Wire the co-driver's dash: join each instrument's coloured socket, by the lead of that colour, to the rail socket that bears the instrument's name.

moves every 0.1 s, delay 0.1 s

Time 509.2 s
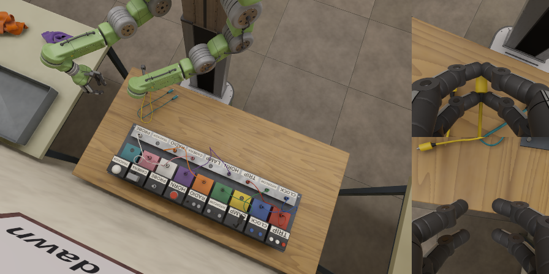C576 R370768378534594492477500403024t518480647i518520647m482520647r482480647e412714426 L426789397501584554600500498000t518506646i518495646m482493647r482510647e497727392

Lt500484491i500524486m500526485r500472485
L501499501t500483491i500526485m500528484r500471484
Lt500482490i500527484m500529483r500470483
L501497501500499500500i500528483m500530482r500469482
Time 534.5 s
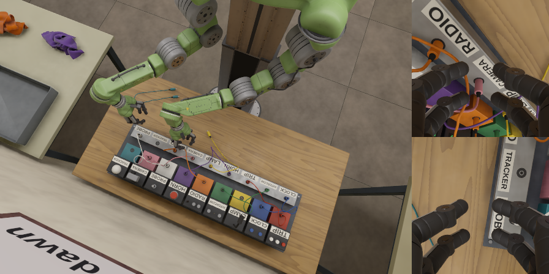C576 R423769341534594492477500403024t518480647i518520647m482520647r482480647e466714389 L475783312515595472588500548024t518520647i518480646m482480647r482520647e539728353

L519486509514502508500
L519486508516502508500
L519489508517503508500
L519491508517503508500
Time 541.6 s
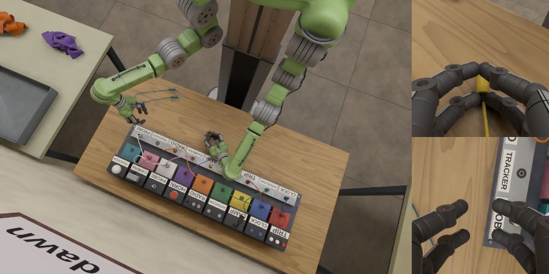C576 R423769341534594492477500403024t518480647i518520647m482520647r482480647e466714389 L506804327462547580590500543000t518504647i518492647m482493646r482513647e563738335

L499481503495500498500t500483491i500523487m500523487r500474487
L500479504490500496500t500483490i500525486m500525486r500474486
L500478505486501494500t500482490i500525486r500473486
L500477505484501493500t500482490i500526485m500527485r500472485
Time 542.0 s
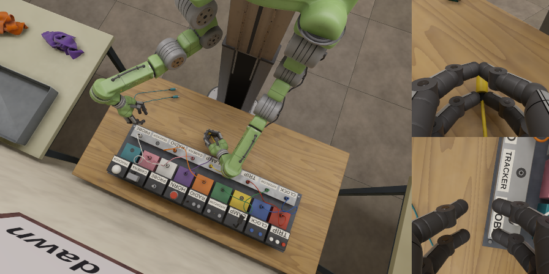C576 R423769341534594492477500403024t518480647i518520647m482520647r482480647e466714389 L505798327464554576590500543000t518503646i518493646m482493646r482511647e566736341

L499478504485500493500t500481489i500528484m500528483r500471484
L499480503487500494500t500480489i500529483m500529483r500470483
L499487502492500496500t500479488i500530482m500530481r500469482
Lt500479487i500531481m500531480r500468481
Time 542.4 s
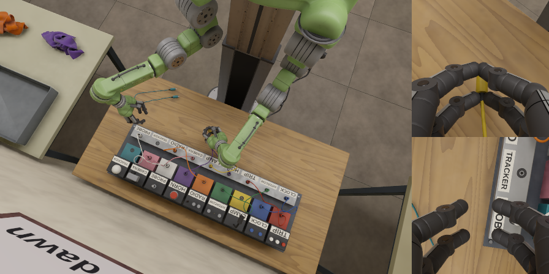C576 R423769341534594492477500403024t518480647i518520647m482520647r482480647e466714389 L505790328470572563591501542000t518503646i518493646m482493647r482511647e570734350

L501499501t500478487i500532480m500532479r500467480
Lt500477486i500533479m500533478r500466479
Lt500477485i500534478m500534477r500465478
L502499500500501500500t500476485i500535477m500535476r500464477
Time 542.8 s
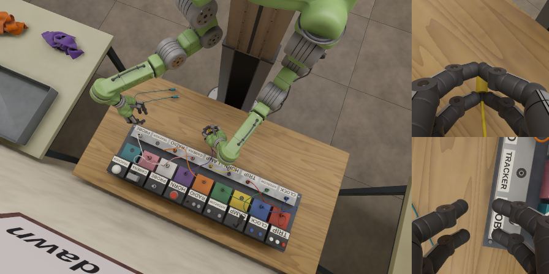C576 R423769341534594492477500403024t518480647i518520647m482520647r482480647e466714389 L505789329471574561591500542000t518502646i518493646m482493646r482511647e570733351

Re500499500 L505491494496504498500t500475484i500536476m500536475r500463476e497498497
L508481486491507496500t500475483i500537474m500537474r500462475
L511471479487509495500t500474483m500537473r500462474
L514467475486510495500
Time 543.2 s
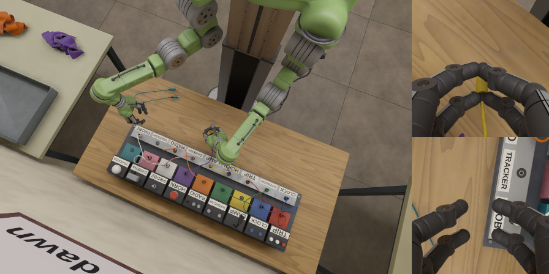C576 R423769341534594492477500403024t518480647i518520647m482520647r482480647e466714389 L507784324478580556593500536000t518502646i518493646m482493646r482511647e569732350

L516463471485511495500
L517462469485512495500
L519465467484512496500
Re500501499 L520469465484512497500e498471494
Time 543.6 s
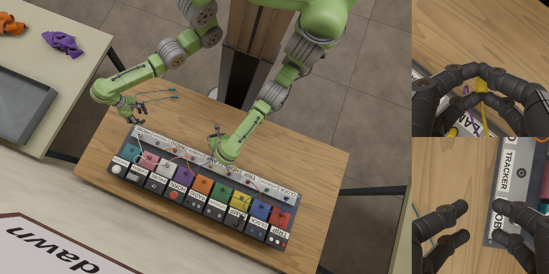C576 R423769341534594492477500403024t518480647i518520647m482520647r482480647e466714389 L513769312491591540598500521000t518502646i518493646m482493646r482511647e567722347

L522475461484511497500e499481493
L524481458484511498500e499493492
L526491456484511499500
Re499499499 L525495455484511499500e502512491
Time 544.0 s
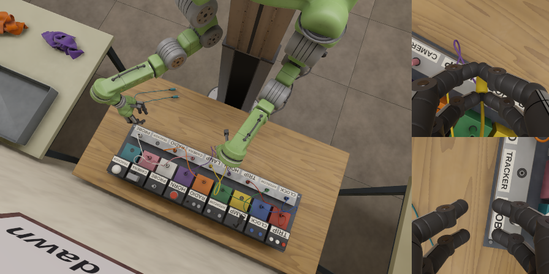C576 R423769341534594492477500403024t518480647i518520647m482520647r482480647e466714389 L523761295498598520600501506000t518502646i518493646m482493646r482511647e567715345

L526501454484511499500
L527503453483512500500
L527504453483512502500e507518495
L526506454483511502500
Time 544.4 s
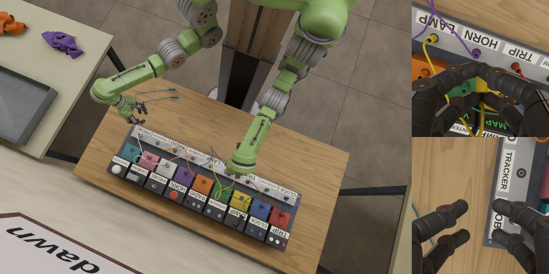C576 R423769341534594492477500403024t518480647i518520647m482520647r482480647e466714389 L533761275500600498599500489000t518502646i518493646m482493646r482511647e568722341

L525512456483511503500
L523521460483511504500
L518529471483511504500
L513535483483511504500
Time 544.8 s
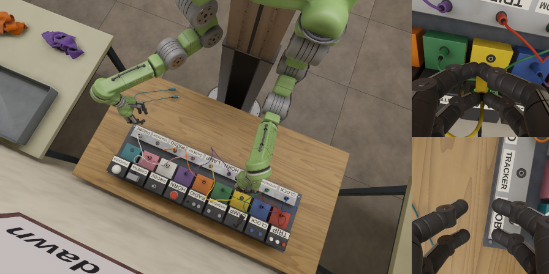C576 R423769341534594492477500403024t518480647i518520647m482520647r482480647e466714389 L542767257493597477597501474000t518502646i518493646m482493646r482511647e572730339

L508534493485511505500
L505530498487509505500
L502522499491505503500
L501517500
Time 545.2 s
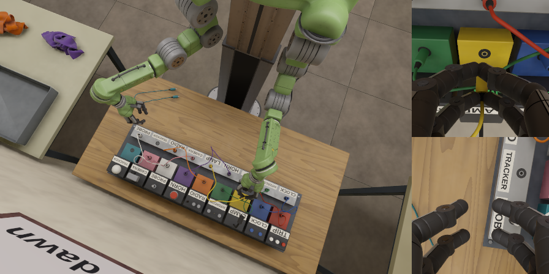C576 R423769341534594492477500403024t518480647i518520647m482520647r482480647e466714389 L545780253483591461592500461000t518502646i518493646m482493646r482511647e577740348

L500509500
hold
hold
L501499501
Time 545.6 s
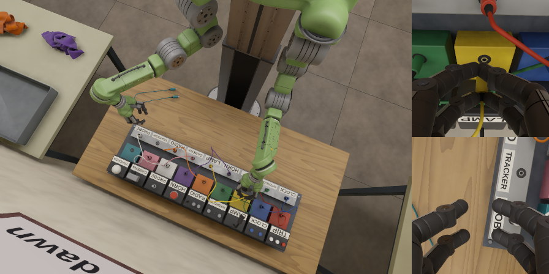C576 R423769341534594492477500403024t518480647i518520647m482520647r482480647e466714389 L545783252483590460592500460000t518502646i518493646m482493646r482511647e578742350

hold
hold
hold
hold
L501510501
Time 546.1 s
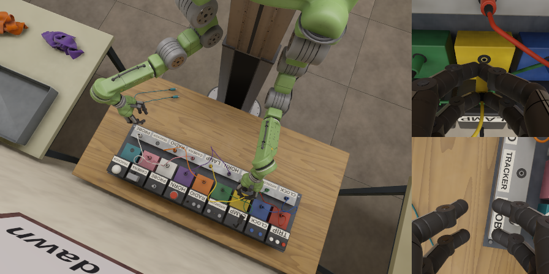C576 R423769341534594492477500403024t518480647i518520647m482520647r482480647e466714389 L545783252483590459592500460000t518502646i518493646m482493646r482511647e578742350

L502518502
L502516502
L502507500
L502502494
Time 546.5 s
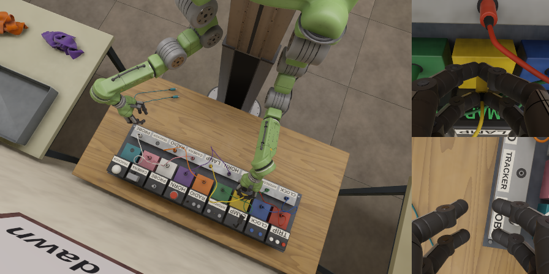C576 R423769341534594492477500403024t518480647i518520647m482520647r482480647e466714389 L545788253483590460592500460000t518502646i518493646m482493646r482511647e578743351

L502500490
hold
hold
L500499504
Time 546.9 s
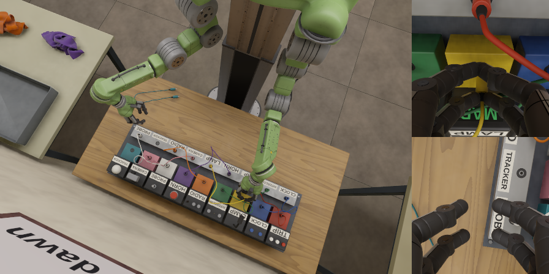C576 R423769341534594492477500403024t518480647i518520647m482520647r482480647e466714389 L545789250483590460592500460000t518502646i518493646m482493646r482511647e577743349

L500499506
L500500506
L500501503
L501504501
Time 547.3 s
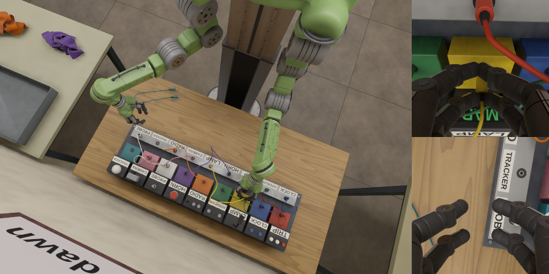C576 R423769341534594492477500403024t518480647i518520647m482520647r482480647e466714389 L545789251483590459592500460000t518502646i518493646m482493646r482511647e578743350

L501507500
L501506500
hold
hold
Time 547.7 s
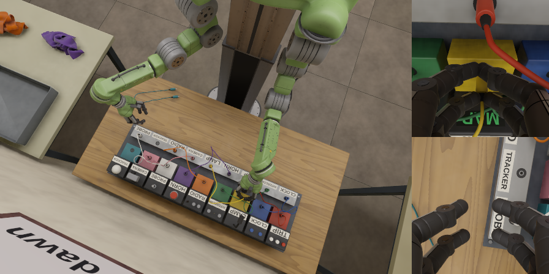C576 R423769341534594492477500403024t518480647i518520647m482520647r482480647e466714389 L545791251482590459592500460000t518502646i518493646m482493646r482511647e578743350

hold
hold
hold
hold
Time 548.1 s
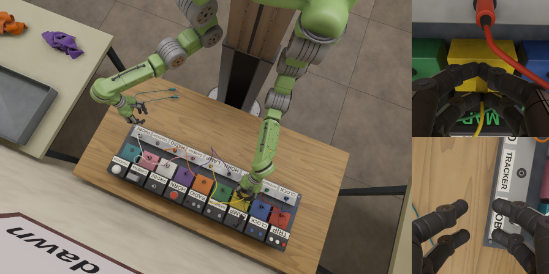C576 R423769341534594492477500403024t518480647i518520647m482520647r482480647e466714389 L545791251482589459592500460000t518502646i518493646m482493646r482511647e578743350

L501505502
L501507502
L501510502
L501513502501501500500
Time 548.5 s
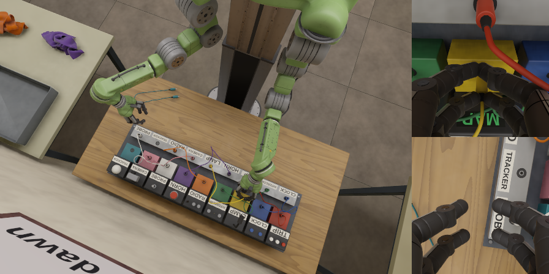C576 R423769341534594492477500403024t518480647i518520647m482520647r482480647e466714389 L545791251482589458592500460000t518502646i518493646m482493646r482511647e578743351

L501514502
L501514502
hold
Lm500537474
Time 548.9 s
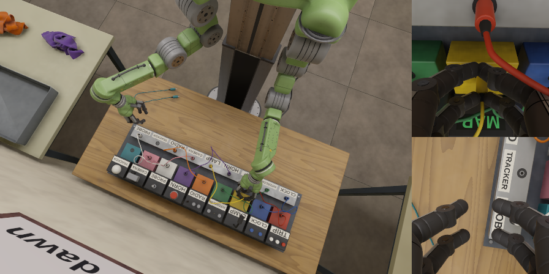C576 R423769341534594492477500403024t518480647i518520647m482520647r482480647e465714389 L545792251482589457592500460000t518502646i518493646m482493646r482511647e578744351

L501509502
L501504502
L501501502
L501500502
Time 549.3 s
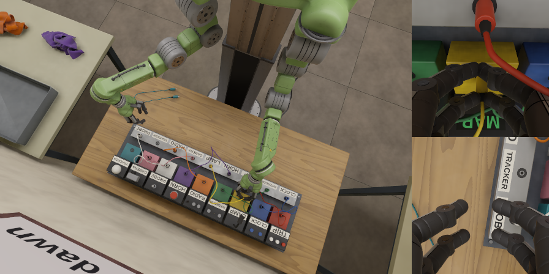C576 R423769341534594492477500403024t518480647i518520647m482520647r482480647e466714389 L545792251482589458592500460000t518502646i518493646m482493646r482511647e578744351

L501499502
hold
hold
hold
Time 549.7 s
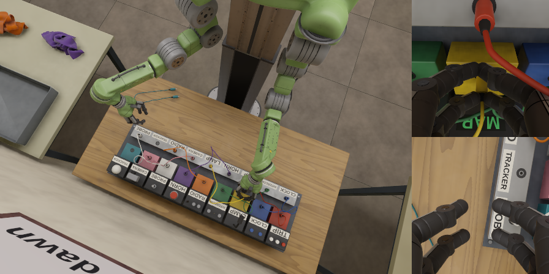C576 R423769341534594492477500403024t518480647i518520647m482520647r482480647e466714389 L545792251482590459591500460000t518502646i518493646m482493646r482511647e578744351

Lt500478485i500534477m500534476r500465477
Lt500490493i500520489m500520489r500478489
Lt500506499i500501498m500501498r500496498
Lt500511501i500494501m500493500r500502500
Li500493501m500493500r500503500
L500500501m500493501
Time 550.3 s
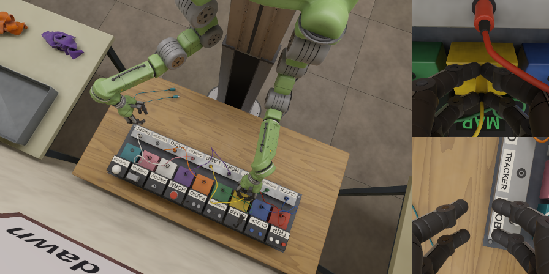C576 R423769341534594492477500403024t518480647i518520647m482520647r482480647e466714389 L545792251482590459591500460000t518508646i518492645m482491646r482512647e578744351

Lm500497501r500502500
Lm500499500r500501500
L503494505t500506500i500494500m500496500r500506500
L506484512t500507500i500493500m500495500r500508500
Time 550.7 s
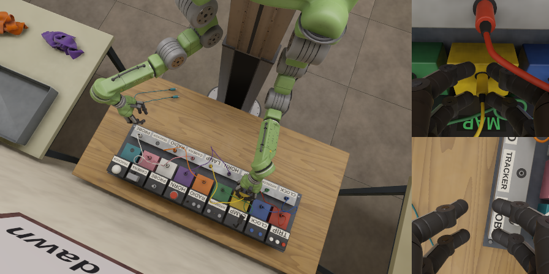C576 R423769341534594492477500403024t518480647i518520647m482520647r482480647e466714389 L545792251482590459591500460011t518513647i518487647m482485647r482514647e578744351

L509474519t500505500m500495500r500506500
L512467525r500502500
L519466527502500499500
L531470525506500497500
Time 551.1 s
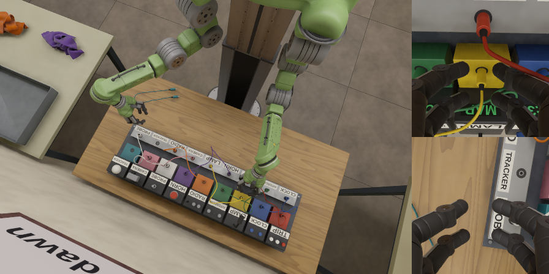C576 R423769341534594492477500403024t518480647i518520647m482520647r482480647e466714389 L548783258482590459591500460024t518520647i518480647m482481647r482521647e580743357

L541477521510500496500
L547485517513500495500
L549491514514500494500
L547493512514500494500
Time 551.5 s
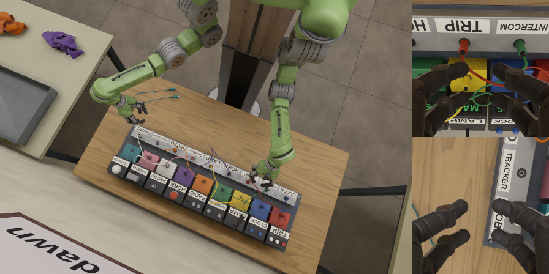C576 R423769341534594492477500403024t518480647i518520647m482520647r482480647e466714389 L563773268486594470591500460024t518520647i518480647m482480647r482520647e582739359

L542494511514500494500
L536495510514500494500
L529495508513500494500
L523495505511500494500
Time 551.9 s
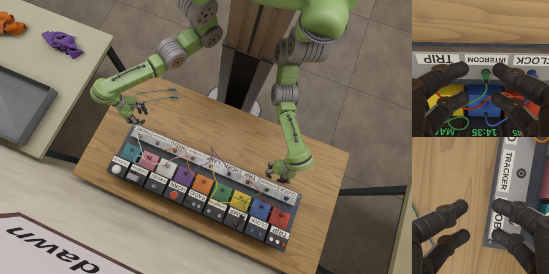C576 R423769341534594492477500403024t518480647i518520647m482520647r482480647e466714389 L580771273494599488591501459024t518520647i518480647m482480647r482520647e583734353

L516497503508500495500
L508499502
hold
hold
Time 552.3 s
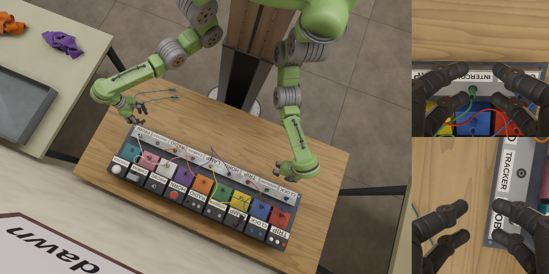C576 R423769341534594492477500403024t518480647i518520647m482520647r482480647e466714389 L587770274500600500591500459024t518520647i518480647m482480647r482520647e584729348

hold
hold
L500500501
L500500502
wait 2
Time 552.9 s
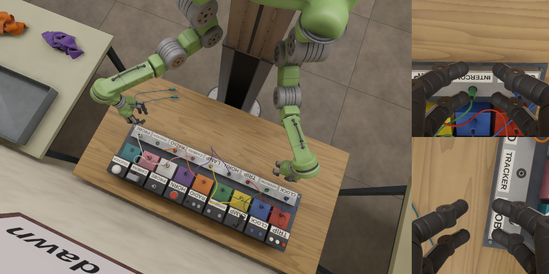C576 R423769341534594492477500403024t518480647i518520647m482520647r482480647e466714389 L587770274500600500591500459024t518520647i518480647m482480647r482520647e584730348

hold
B499498500
B497492500
B494483500
L498498502500500500500 B491474500
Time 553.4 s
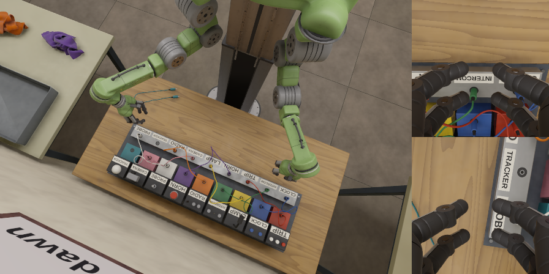C576 R422769342533594493477500403024t518480647i518520647m482520647r482480647e465714390 L586770275500600500591500459024t518520647i518480647m482480647r482520647e583730349

B487466499
B484458499
B482451499
L500499502 B480445500
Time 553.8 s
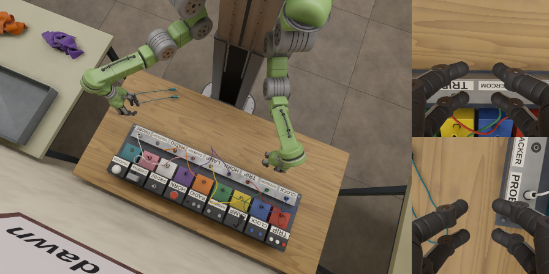C576 R410769353533594492477500403024t518480647i518520647m482520647r482480647e455714400 L574770286500600500591500459024t518520647i518480647m482480647r482520647e573729359

B478440500
B477437500
B476434499
B475433499
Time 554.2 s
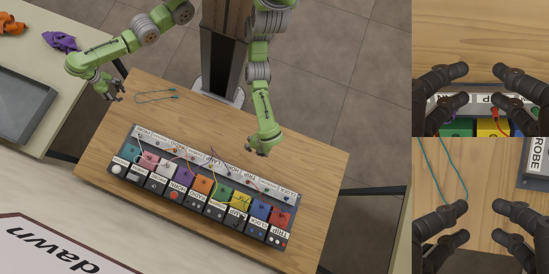C576 R391769371533594492477500403024t518480647i518520647m482520647r482480647e436714417 L555770305500600500591500459024t518520647i518480647m482480647r482520647e554729376

B475433499
B476434500
B477437500
B478441499
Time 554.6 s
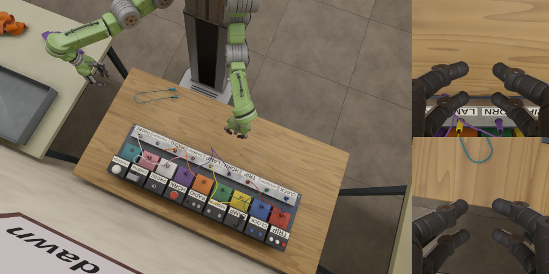C576 R369769392534594492477500403024t518480647i518520647m482520647r482480647e415714438 L533770325500600500591500459024t518520647i518480647m482480647r482520647e533729397

B479445499
B482451499
B484457500
B487465500
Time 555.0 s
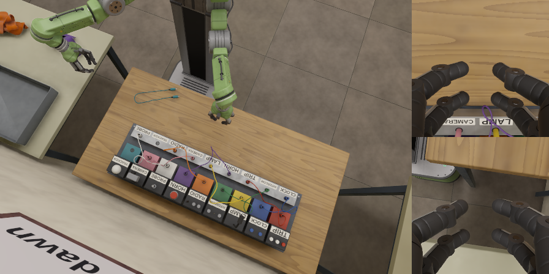C576 R352769409534594492477500403024t518480647i518520647m482520647r482480647e397714455 L516770342500600500591500459024t518520647i518480647m482480647r482520647e515729413

B490473500
B494482500
B497491500
hold
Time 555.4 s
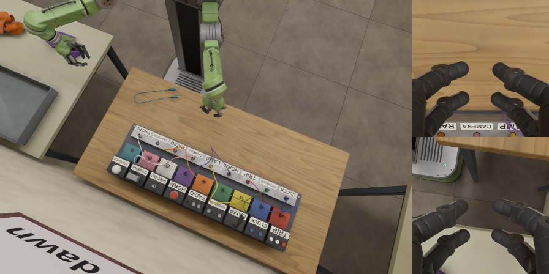C576 R344769417534594492477500403024t518480647i518520647m482520647r482480647e388714464 L508770349500600500591500459024t518520647i518480647m482480647r482520647e506729422

hold
hold
hold
hold
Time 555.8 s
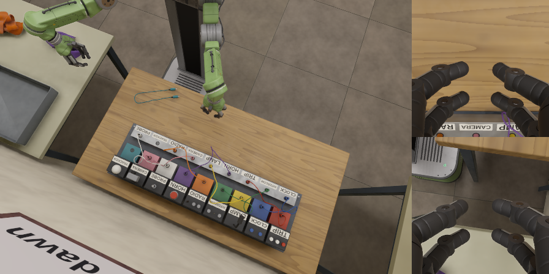C576 R345769416533594492477500403024t518480647i518520647m482520647r482480647e387714464 L509770348500600500591500459024t518520647i518480647m482480647r482520647e505729423

hold
hold
hold
hold
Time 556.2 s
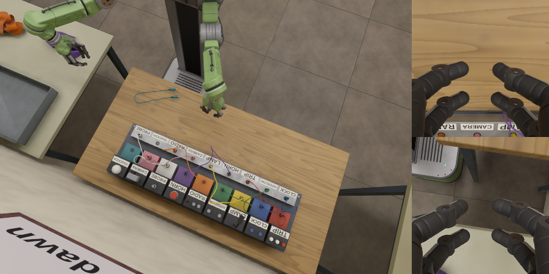C576 R344769416534594492477500403024t518480647i518520647m482520647r482480647e387714464 L508770349500600500591500459024t518520647i518480647m482480647r482520647e505729423

R513501497499499498500
R526504494499497495500
R537506491499496493500
R542507489498496492500e514506502
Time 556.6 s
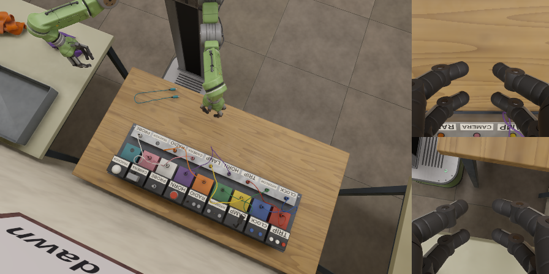C576 R351770414538592492479500402024t518480647i518520647m482520647r482480647e389714464 L508770349500600500591500459024t518520647i518480647m482480647r482520647e505729423

R546507487498496492500e516509503
R549508486498496491500e515509503
R549508486499496491500
R549509486499496491500
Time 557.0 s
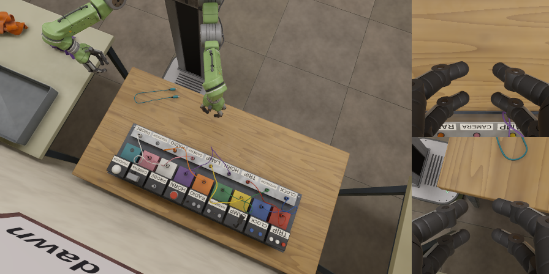C576 R370773409548587493485500401024t518480647i518520647m482520647r482480647e396717466 L508770349500600500591500459024t518520647i518480647m482480647r482520647e505730423

R549508486498497492500
R549508487498496491500
R549508486499496491500
R549509486499496491500
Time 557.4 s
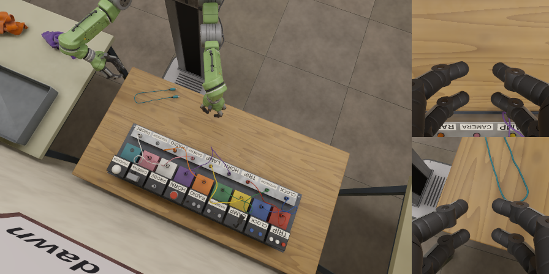C576 R391777403558581495491500400024t518480647i518520647m482520647r482480647e401719467 L508770349500600500591500459024t518520647i518480647m482480647r482520647e505730423

R548509486499496491500
R548509486499496491500
R548508485499497492500
R548509486499497492500
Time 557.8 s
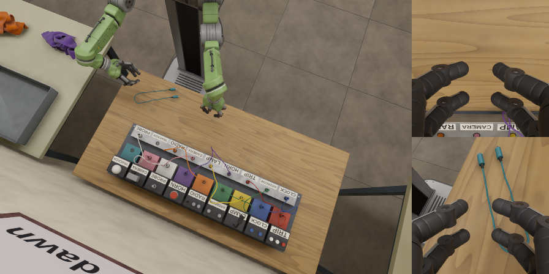C576 R411781397568574498497501400024t518480647i518520647m482520647r482480647e404721465 L508770349500600500591500459024t518520647i518480647m482480647r482520647e505730423

R549509486499496491500
R549509485499496491500
R548509485499497491500
R546510486500497491500
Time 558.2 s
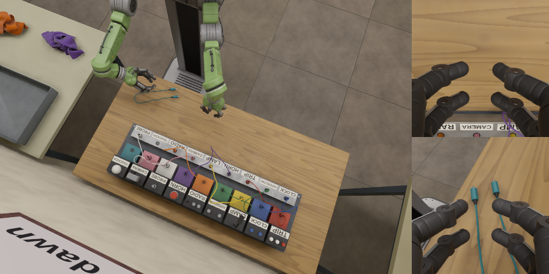C576 R431784390576565502502500400024t518480647i518520647m482520647r482480647e407724461 L508770349500600500591500459024t518520647i518480647m482480647r482520647e505730423

R542511487500497492500
R537512488500496492500
R529515490500496492500
R521518493500497492500
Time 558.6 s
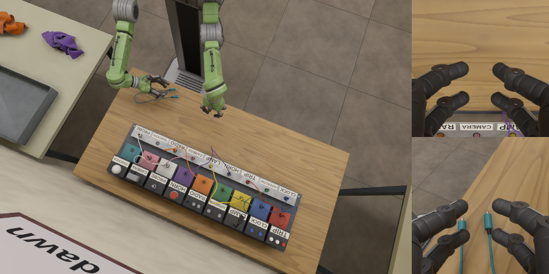C576 R449789385583556508508501400024t518480647i518520647m482520647r482480647e409727454 L508770349500600500591500459024t518520647i518480647m482480647r482520647e505730423

R512519496500497492500
R506516498500498493500
R502509499
hold
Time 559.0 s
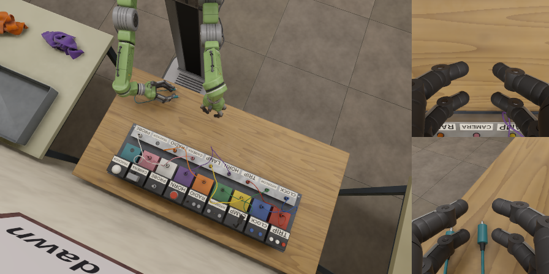C576 R454796383588547511513501401024t518480647i518520647m482520647r482480647e409730444 L508770349500600500591500459024t518520647i518480647m482480647r482520647e505730423

hold
hold
hold
R499507500500500499500t500503500i500496500m500497500r500503500
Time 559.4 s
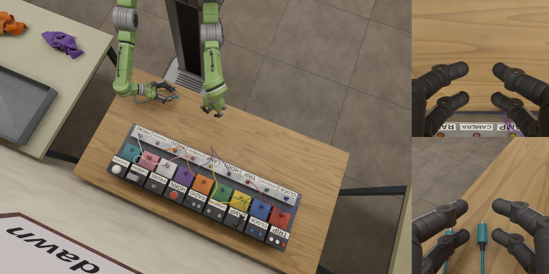C576 R454796384588547511512500401024t518480647i518520647m482520647r482480647e409730444 L508770349500600500591500459024t518520647i518480647m482480647r482520647e505730423

R499515500t500504498i500494498m500495498r500505498
R499518501500500498500t500511496i500485494m500485495r500515495
R500516502500501498500t500502499i500497499m500498499r500502499
R500513502t500505499i500492498m500492498r500508498
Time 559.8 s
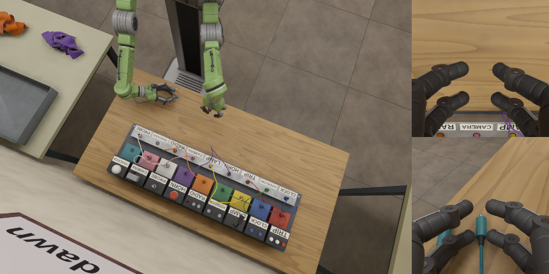C576 R453802383589545511512500401007t518488644i518511644m482511644r482489644e408732441 L508770349500600500591500459024t518520647i518480647m482480647r482520647e505730423

R499510502500501499500t500495502i500507503m500506503r500494503
R499505501t500496502
Rm500507503r500493503
Rt500503501i500497501m500505502r500496502
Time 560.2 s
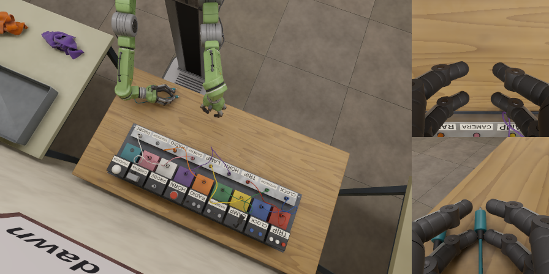C576 R453805383590543510511500401015t518484646i518515646m482511645r482488645e407733439 L508770349500600500591500459024t518520647i518480647m482480647r482520647e505730423

Ri500496500m500504502
Rt500505500i500495500
Rt500505500i500495500
Rt500505500i500495500
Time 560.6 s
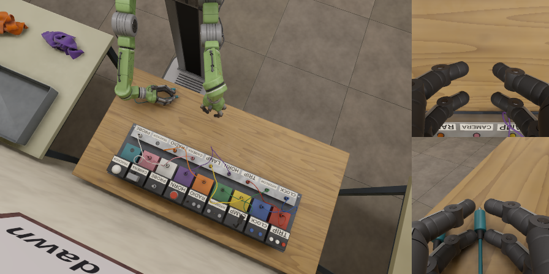C576 R453805383590543510511500401007t518489647i518512647m482512645r482488645e407733439 L508770349500600500591500459024t518520647i518480647m482480647r482520647e505730423

Rt500505500i500495500
Rt500505500i500495500
Rt500507497i500490496m500493498r500507498
Rt500516491i500477487m500479491r500521491
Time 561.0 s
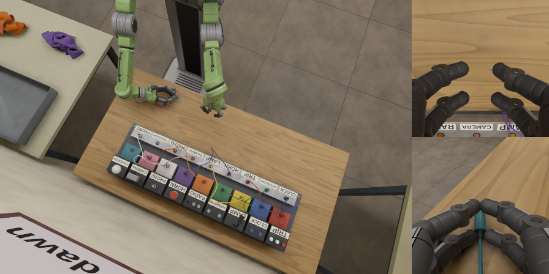C576 R453805383590544510511500401000t518494647i518507647m482511645r482488645e407733439 L508770349500600500591500459024t518520647i518480647m482480647r482520647e505730423

Rt500511494i500484492m500486495r500515495
Rt500503499i500495498m500499500r500504500
Rt500511494i500482491m500486494r500516493
Rt500521487i500469480m500473484r500529483
